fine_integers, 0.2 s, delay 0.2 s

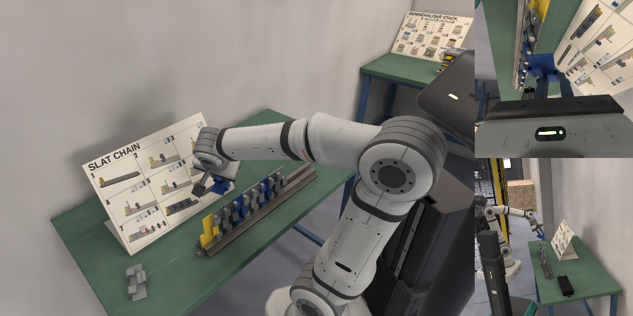R 218 -336 221, -10 -56 -82, 84 -49 24, 22. Base. Camera 298 369 782, -15 -80 -58, -97 23 -6
21836,-33587,22075,23139,12143,-4980,2184,0,0,0

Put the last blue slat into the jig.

12939,-35682,22314,25332,6228,-1283,0,13,-5,6
